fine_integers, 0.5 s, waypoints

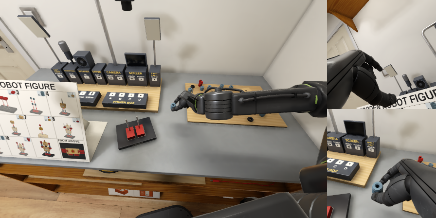R 463 -134 969, 24 57 -79, 93 -38 1, 7, tips 13 26 105, 13 55 105, 6 37 57, -8 34 50, -18 34 46. L 460 361 1177, 78 -19 -60, -62 -13 -77, 36, tips 13 -6 104, 13 -73 105, 5 -37 62, -8 -34 55, -18 -33 50. Base. Head -12 48. Camera 129 -17 1345, 65 -14 -74, -21 -98 0
46297,-13406,96888,-22192,-14927,-7659,725,1309,2615,10509,1273,5528,10520,554,3673,5701,-824,3449,5008,-1823,3430,4556,46037,36132,117652,-17738,17078,-10661,3635,1295,-583,10429,1272,-7279,10543,491,-3676,6245,-803,-3367,5513,-1773,-3274,4992,0,0,0,-2165,8370

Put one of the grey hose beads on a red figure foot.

47056,-567,97023,-19975,-17084,-6885,0,1402,3297,10356,1353,4870,10364,544,3666,5746,-828,3458,4983,-1801,3431,4557,46045,36200,117608,-17725,17087,-10665,3654,1298,-578,10428,1279,-7206,10541,492,-3677,6254,-786,-3387,5450,-1756,-3273,5004,-6,-6,-4,-2166,8370
